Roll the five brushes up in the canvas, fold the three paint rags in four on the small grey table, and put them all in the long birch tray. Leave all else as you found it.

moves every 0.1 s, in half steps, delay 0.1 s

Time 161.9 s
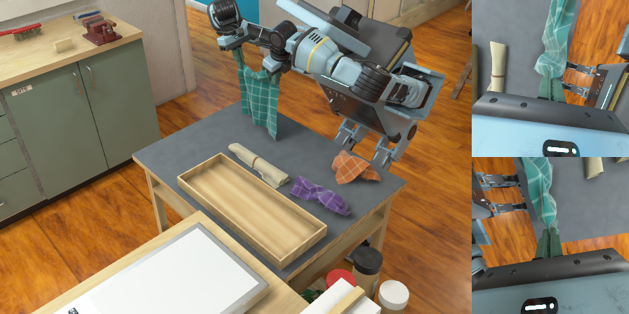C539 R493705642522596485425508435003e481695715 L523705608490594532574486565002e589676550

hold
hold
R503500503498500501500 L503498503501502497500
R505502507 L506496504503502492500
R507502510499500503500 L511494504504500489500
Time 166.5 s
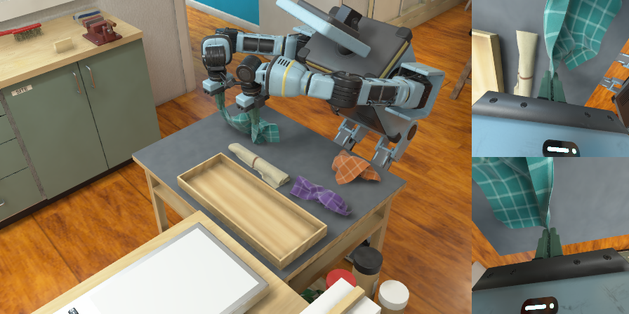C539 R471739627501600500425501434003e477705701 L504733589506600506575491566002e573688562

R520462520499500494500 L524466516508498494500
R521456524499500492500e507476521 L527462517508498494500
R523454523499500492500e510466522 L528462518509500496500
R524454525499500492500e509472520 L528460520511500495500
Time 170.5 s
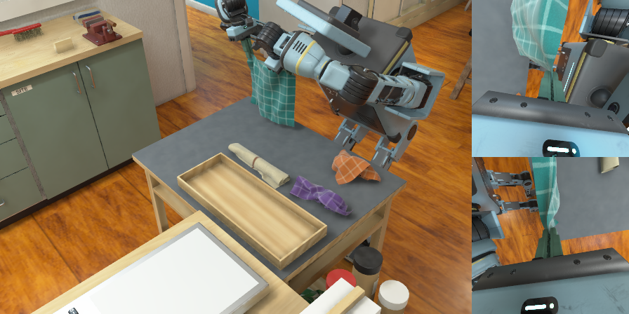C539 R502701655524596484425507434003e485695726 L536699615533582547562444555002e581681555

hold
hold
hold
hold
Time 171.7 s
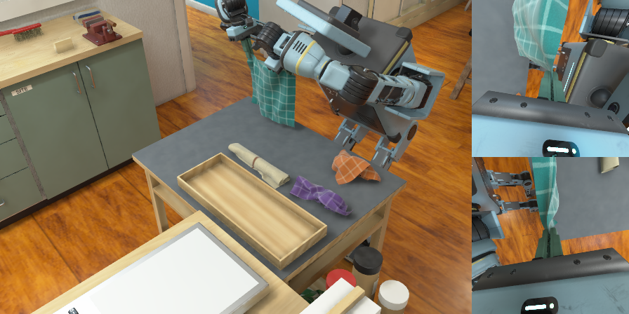C539 R502701655524596484425507434003e485695726 L536699615533582547562444555002e581681555

hold
hold
hold
R497506497501500502500 L497506497501500502500
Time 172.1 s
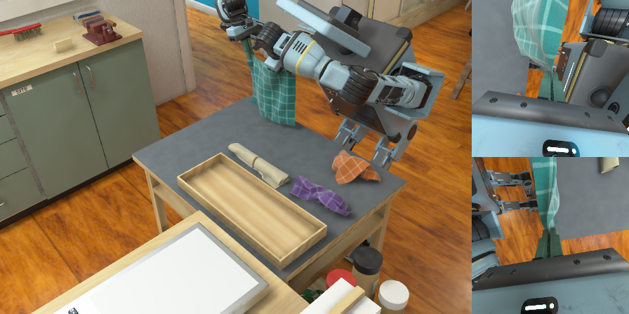C539 R502701655524596484425507434003e485695726 L536699615533582547562444555002e581681555

R491514493 L491512493499500503500
R485520487503500501500 L486518489497500503500
R483522486503500501500 L483522486495500504500
R482522484502500504500 L479524483496500506500
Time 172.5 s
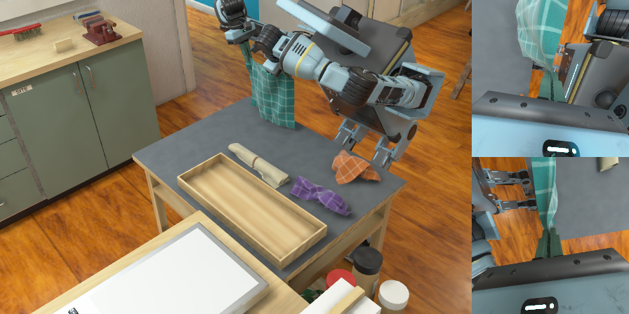C539 R499705653523596485425508435003e484695725 L534702613531583546563446556002e581682555

R481522482502498504500 L479524483494500507500
R476522480503498503500 L476522480492500506500
R473520477503500503500 L473518477492502506500
R469518474504500505500 L469518474492502508500
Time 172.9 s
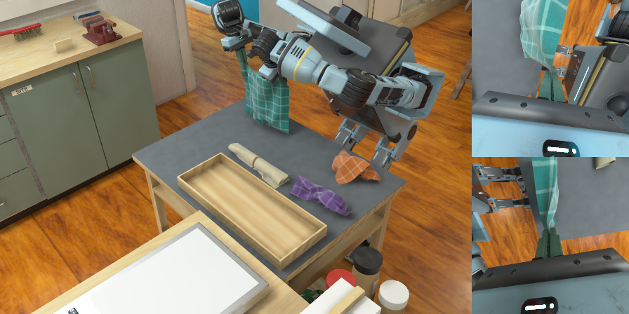C539 R495709649521597487425507434003e483697722 L529707609527587541566452558002e580683555

R468518472504500505500 L466518473491500508500
R466518471504500505500 L466518471489500509500
R466520471504500505500 L466520471489502509500e493494514
R466526471506500504500 L466524471486502508500
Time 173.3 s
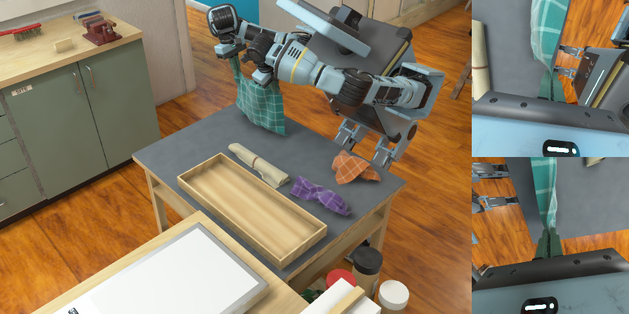C539 R488713642518598491425507434003e481697716 L522710603522591535569460561002e578683557

R465530469507500506500 L466530471486502508500
R465532469505498507500e496494476 L465534469487502510500
R463534470505500507500e499486477 L463536470487502510500
R464536472505500507500 L466536471487500510500
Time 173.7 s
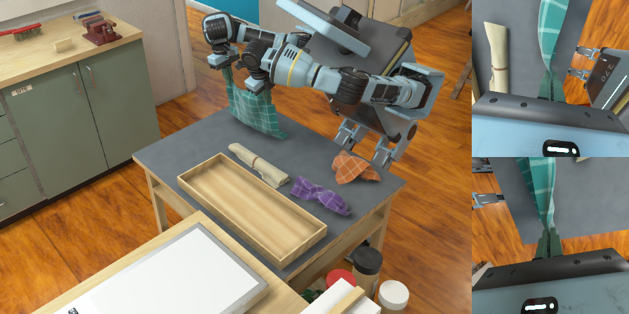C539 R480720636514599495425507434003e479697710 L515717596517595525572471563002e576684560

R466538473505500507500 L466536473487500510500
R469536474504500505500 L466536473486502508500
R469538474504500505500 L467538475488502507500
R469540474503498507500 L470540476490500507500
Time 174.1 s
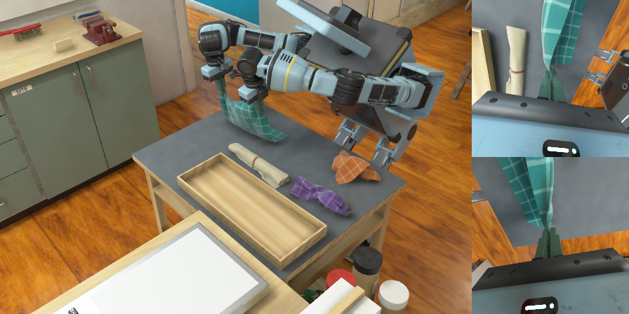C539 R473728630510599499425507435003e478698704 L507725590511598515574481565002e574686562

R472542475503498507500 L472542475489500509500
R473538477503500507500 L473540477489500509500
R475536478502500506500 L475534478490500507500
R479530481501500506500 L479530483491500504500
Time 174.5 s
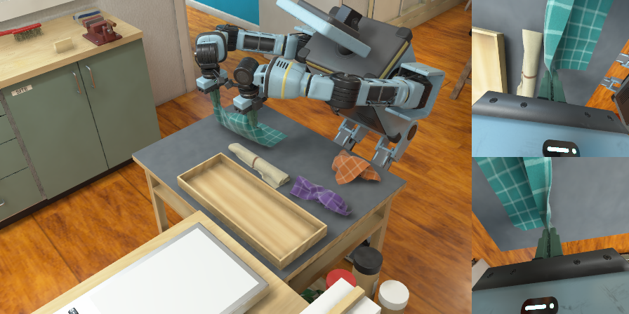C539 R466737624505600502425505434003e477701697 L501735584506600506575492566002e572690563

R484524487e500498489 L484522487495500504500
R492512492501500502500e500494491 L491512493497500503500
R499502498e499500494
L500500500
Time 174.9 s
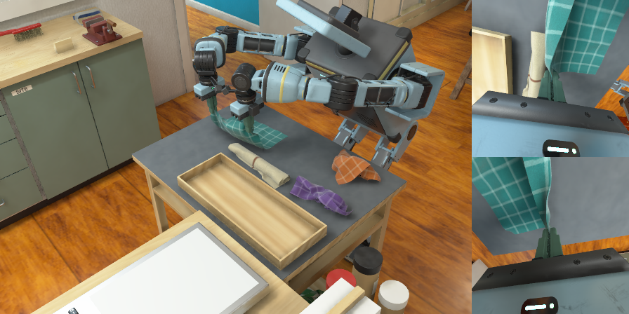C539 R464741622503600502425504434003e477701695 L499738582504600504575495566002e571692564

hold
hold
hold
R505502502498498501500 L511502504498498501500
R509504507499494503500 L524502509498496501500
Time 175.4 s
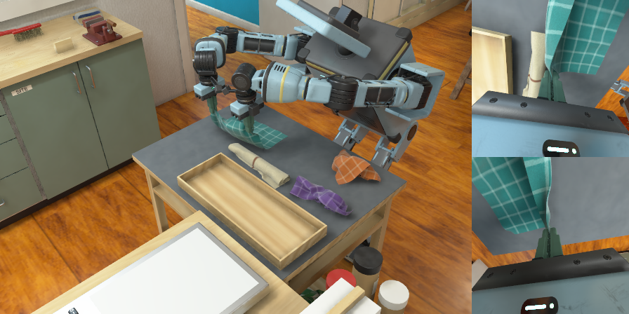C539 R464741622503600502425504434003e477701695 L499738582504600504575495566002e571692564

R515506509499492503500 L533502512497494503500
R519508509496490502500 L539502516497492503500
R520508511496492502500 L543504518497490503500e528478468
R520508515498494501500 L542506521497492503500
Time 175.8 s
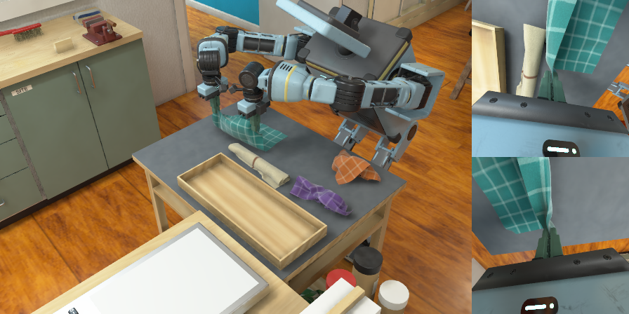C539 R467742624501600501428501430003e477702698 L505738585502600502572498569002e576690557

R521508519500496500500 L537506525495496504500
R523510523 L532508528496498506500
R525508526 L531508530496500506500
R525508528 L531508530495500504500
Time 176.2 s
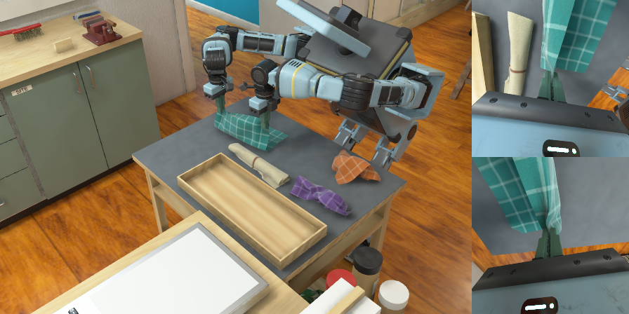C539 R472744628500600500431500428003e477703703 L513740590498600498569503572002e580686553

R525508526 L530510533495500504500
R524510525 L529514531496500506500
R523514523 L526518526495500509500
R520518520 L522522521491500510500
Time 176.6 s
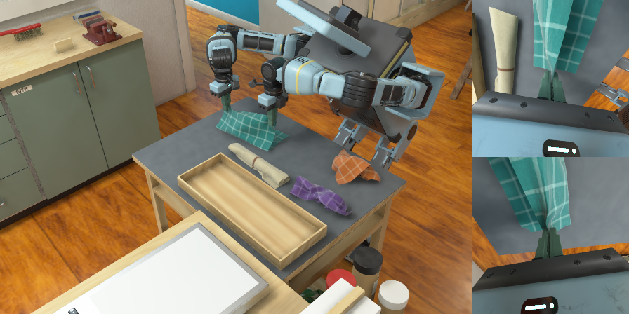C539 R477746633500600500430500428003e478705710 L519742597494600495569508572002e582684552

R516522517 L520526520490500511500
R515524515e504502520 L519528518490500511500
R513524516 L518530516490500511500
R512524512 L516530517490500513500
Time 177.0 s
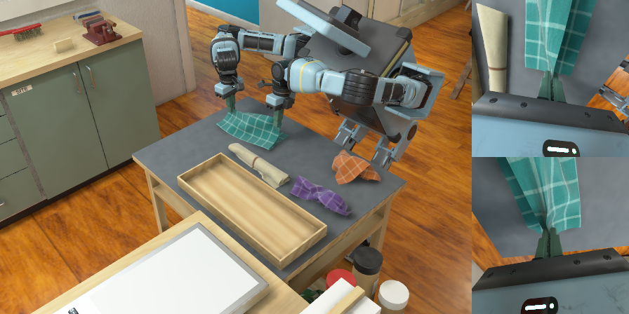C539 R481751638501600500431501428003e479707715 L524748602485598487568520571002e582681553

R511526510 L512532512490500513500
R508526508 L508530509490500511500
R507526506 L507530506490500511500
R504526505 L507530506490500513500e491494519
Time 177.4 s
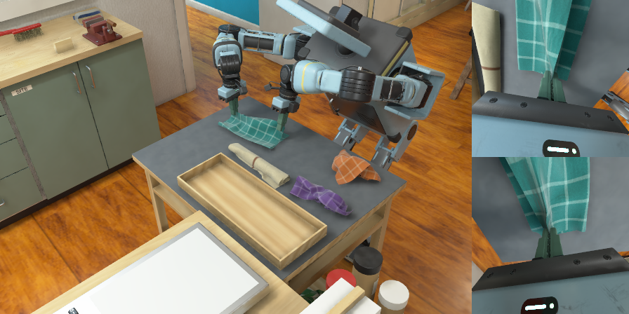C539 R483756640501600500430501428003e479708717 L526754605477595480566530569002e581681555

R504522505 L506526504491500510500e491496519
R503516503 L504520505494500507500e493498514
R501510502 L502512504497500503500
hold
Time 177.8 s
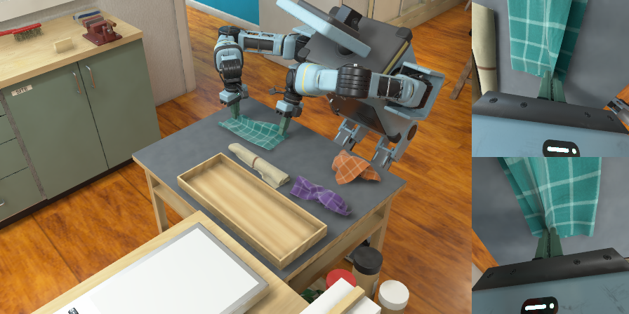C539 R484761641501600500431501428003e479711718 L528760606470592474563539567002e579680559

hold
hold
R500502500500500500490
R500504500500500500510 L500500500500500500505
R501504502500500500506 L502498499
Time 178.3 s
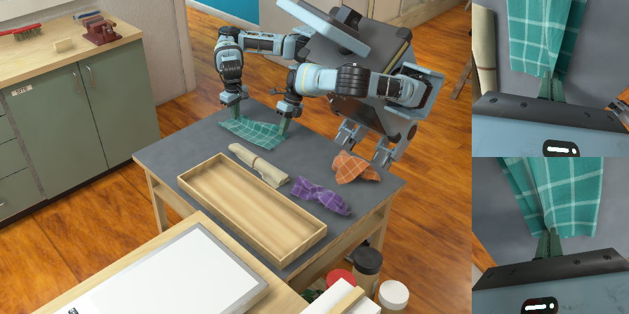C539 R484761641501600500430501428003e479711718 L527760606470591473563540567002e579680559

R503502503500500500505 L502498499500500500505
R504500505 L501498502
R507500506500500500511 L501498502500500500506
R508500508 L502498504
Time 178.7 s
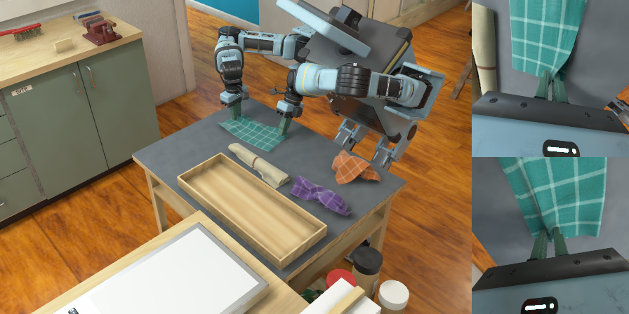C539 R484762641501600500430500428015e479711718 L528760606470591473563540567008e579680559

R508500508500500500507 L503498503
R505500507 L507496506
R505500507500500500507 L508492509
R504500505 L509490511
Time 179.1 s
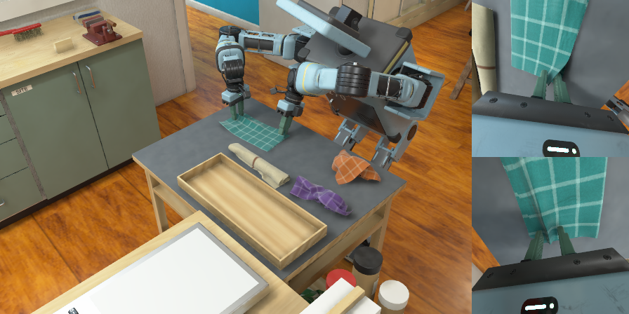C539 R486762643500600500430500428029e480711720 L529760607470591473563540567014e579679560

R504498505 L511490510
R503494501 L510492509
R500488500 L508494509
hold
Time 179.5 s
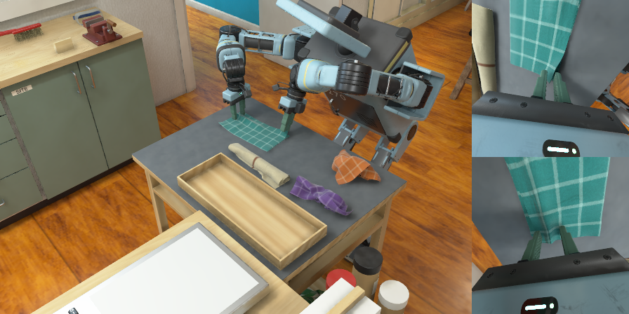C539 R486761644500600500430500428036e480711721 L531757609469591473563540567014e579678560

R500496500
L500500500
hold
L502498499500500500505
R500492500500502500500 L503492497504500498500
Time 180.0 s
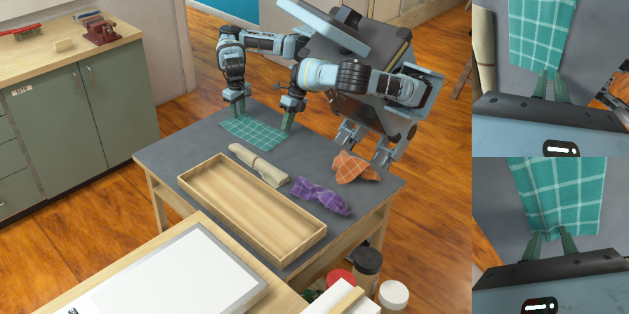C539 R486760644500600500430500428036e480711721 L531757610470591473563540567014e579678561

R500482500500506500503 L503484492507502497503
R500472500500510500500 L503478488511502495500
R500468500500512500500 L505474487514502492504
R500470500500512500500e501482497 L507470486516502491500e515504480
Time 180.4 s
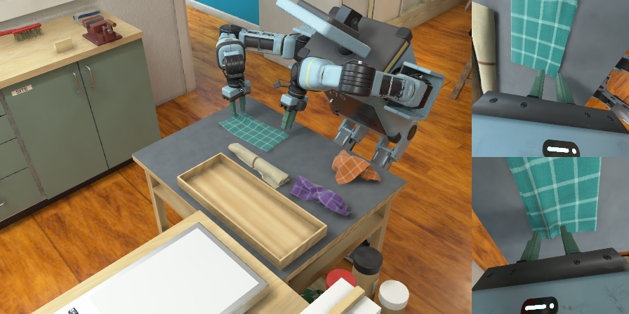C539 R486756644501600500428500431039e480710721 L532754609471593478564536568022e582678557

R499476498500512500500 L508470483516502491504e529502461
R500484496500516500500 L510472483517502493500
R503492492500522500503 L511476480515502494500
R506494489500524500500 L512480477511502495500
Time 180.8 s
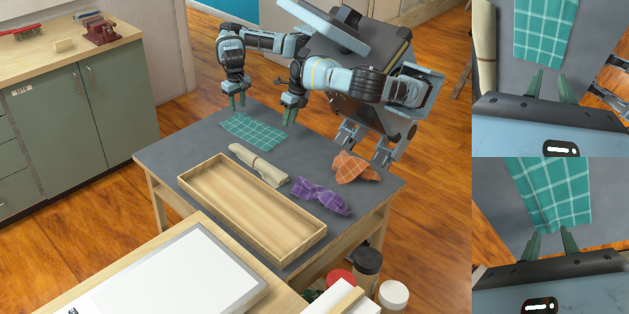C539 R487751643500600500421500439039e480707720 L534748605477597490567523570030e588678548

R508496488502526499500 L516486476509502496500
R509496485502528499500 L518488472508504499500
R507498482501532502503 L521488469508504499503
R509498481501532502500 L522488466508502499500
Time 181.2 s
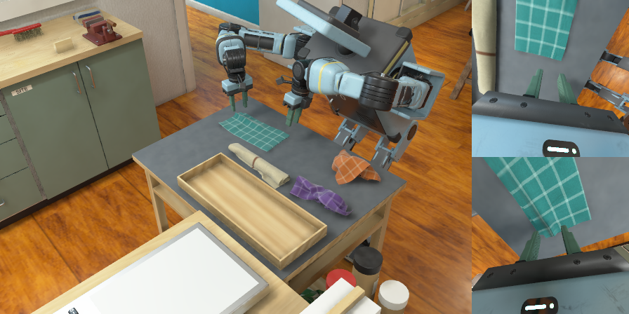C539 R488750641501600500410501455042e479706717 L537744600479598498569516570030e595680541

R511496480500532500500e496488482 L524488465508502499500
R510496478500534500500e496486482 L525488463508504499500
R510496478500536500500 L525490463507504497500e547508468
R512498477500536500500 L527490462507504497500
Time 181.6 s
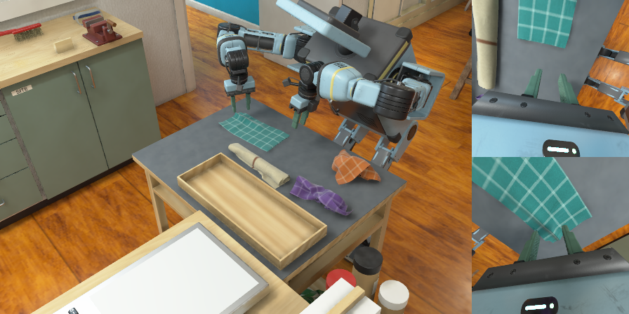C539 R490749636500600500402500479045e478704712 L543741593480598504571512569033e605683533

R511498476500536500503 L527490462506502499503
R513498475500536500500 L527490462506502499500
R513496475500536500500 L527490462508502499500
R511496476500534500500 L526490465507504497500
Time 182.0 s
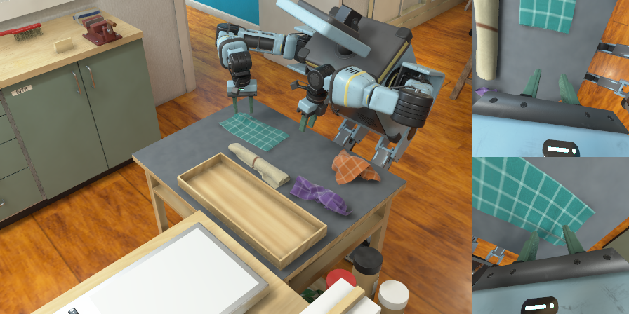C539 R493749631500600500400500507048e478703707 L549739584481598510573507568036e616686527

R512498477500534500500 L522492466506504498500
R512498477500534500500 L521492467506502499500
R510498478500534500504 L521494469
R510498478500532500500 L521494473504502498503e535504491
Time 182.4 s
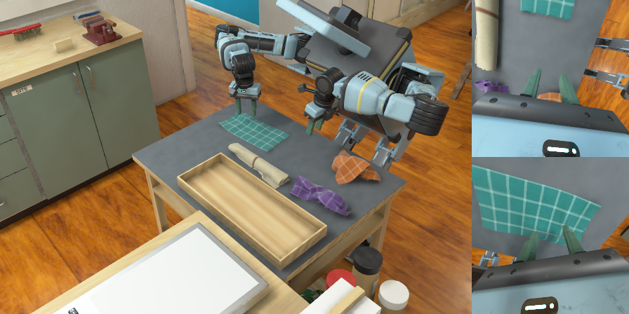C539 R496748626500600500405500532048e477702701 L554737577482597516574503567036e625689522

R510498478500528500500 L516494478504502498500
R509498481500526500500e502484480 L514494481504502498500
R507500482500526500500e502486484 L513496484
R508500483500524500500e501494482 L507498491502500499500
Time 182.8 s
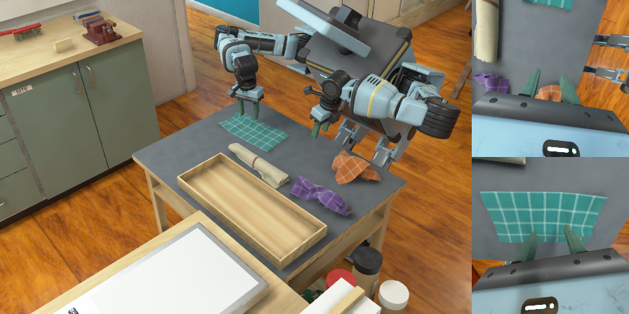C539 R498748622500600500415500553052e477700696 L558736572483597519575500566039e632691521

R507500486500520500503
R506498489500516500500
R505498491500514500500
hold
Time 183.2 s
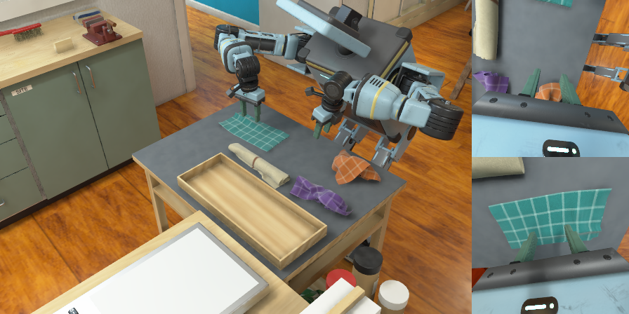C539 R499748618500600500424500565055e477699692 L559736571483597520575500566039e633691520

hold
R500500500
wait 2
R501508502500502500500
R502518504
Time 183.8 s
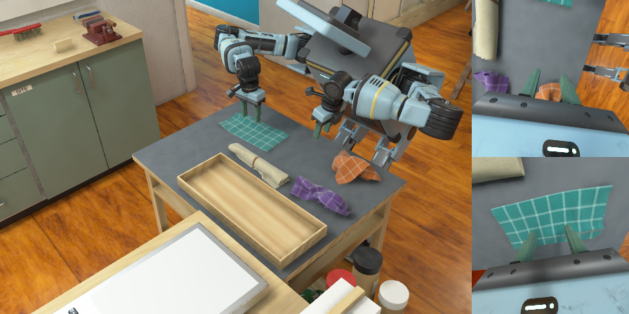C539 R500747618500600500427500568055e478698692 L559736571483597520575500566039e633691520

R502528504500502500500
R500532504500502500497
R501534506500502500500
R502536506500504500500
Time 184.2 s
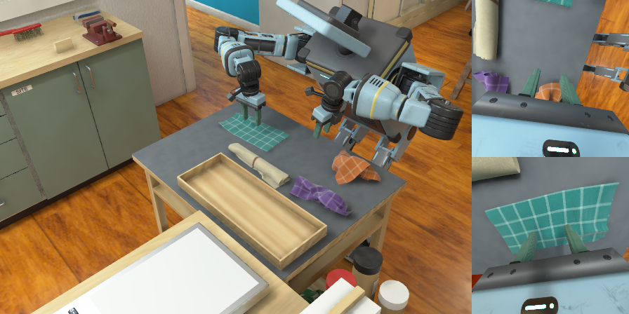C539 R500753618500600500428500569054e477701692 L559736571483597520575500566039e633691520

R502532504
R502526504
R502520504
R500514500
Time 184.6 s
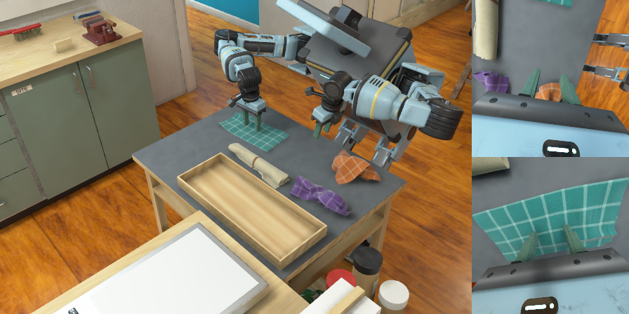C539 R500760619500600500429500570052e476704693 L559736571483597520575500566039e633691520

R500510500
R500508500
hold
hold
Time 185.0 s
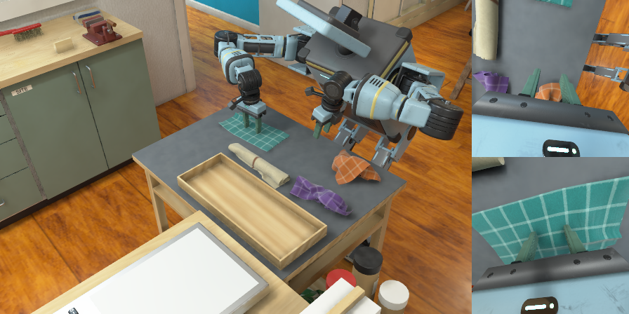C539 R500762620500600500429500570052e476706693 L559736571483597520575500566039e633691520

R500502500500500500497
hold
R500502500500500500497
hold
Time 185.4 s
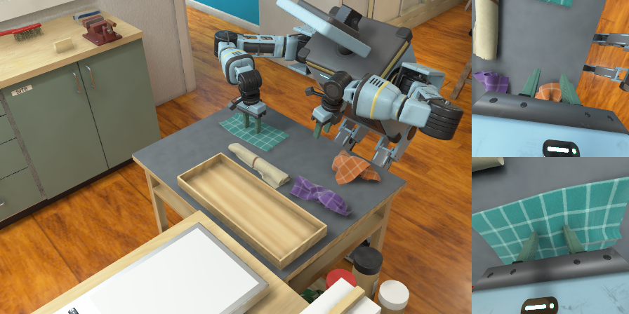C539 R500762620500600500429500570049e476706693 L559736571483597520575500566039e633691520

R500502500500500500497
hold
R500502500500500500497
hold
